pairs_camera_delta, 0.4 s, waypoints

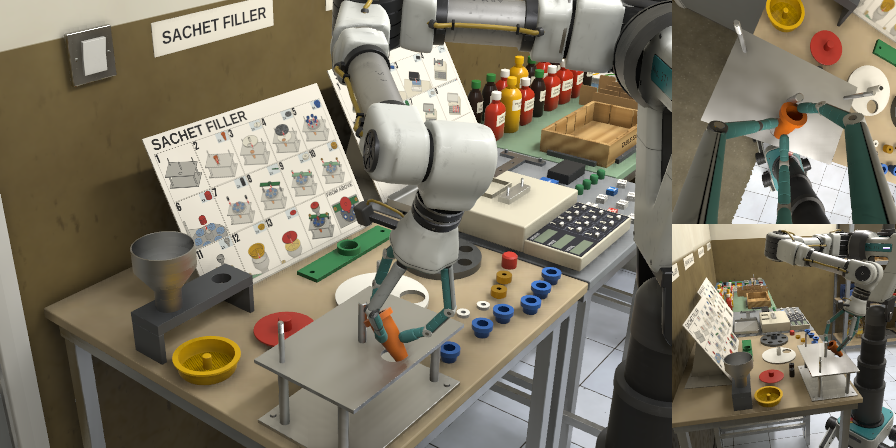R 74 141 1150, -21 74 64, 73 -32 60, 36, tips 0 -17 197, 40 7 200, -14 9 198. Base. Camera 776, -1 -90 -44

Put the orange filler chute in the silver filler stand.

position x=+3 y=+4 z=-1 rotation rx=-1.1 ry=-0.1 rz=+0.4 grip=-9 thumb thumb_x=+0 thumb_y=-9 thumb_z=+2 index index_x=-20 index_y=+0 index_z=-2 middle middle_x=-6 middle_y=+2 middle_z=+1 | base forward=+0 left=+0 turn_left=+0.0
